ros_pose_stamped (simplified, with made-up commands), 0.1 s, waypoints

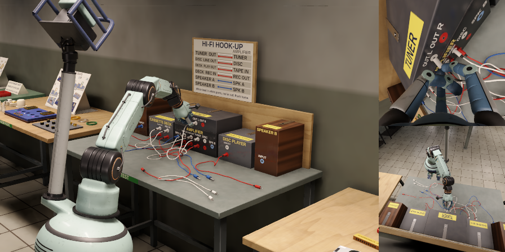R 706 343 160, 67 9 -74, -74 8 -66, 16, tips 0 28 100, 4 5 140, -12 4 143. Base. Camera -931 -1425 745, 66 71 -24, 74 -68 0
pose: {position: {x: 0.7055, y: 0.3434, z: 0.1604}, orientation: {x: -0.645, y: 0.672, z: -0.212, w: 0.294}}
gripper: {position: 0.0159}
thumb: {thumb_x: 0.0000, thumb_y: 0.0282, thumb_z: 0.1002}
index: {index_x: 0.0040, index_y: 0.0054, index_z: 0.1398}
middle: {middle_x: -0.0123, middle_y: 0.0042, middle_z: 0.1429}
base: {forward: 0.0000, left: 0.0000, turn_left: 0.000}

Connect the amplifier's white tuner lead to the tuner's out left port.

pose: {position: {x: 0.7219, y: 0.3425, z: 0.1639}, orientation: {x: -0.644, y: 0.673, z: -0.211, w: 0.295}}
gripper: {position: 0.0040}
thumb: {thumb_x: 0.0000, thumb_y: 0.0281, thumb_z: 0.1002}
index: {index_x: -0.0091, index_y: -0.0034, index_z: 0.1286}
middle: {middle_x: 0.0002, middle_y: 0.0011, middle_z: 0.1371}
base: {forward: 0.0002, left: -0.0002, turn_left: 0.000}
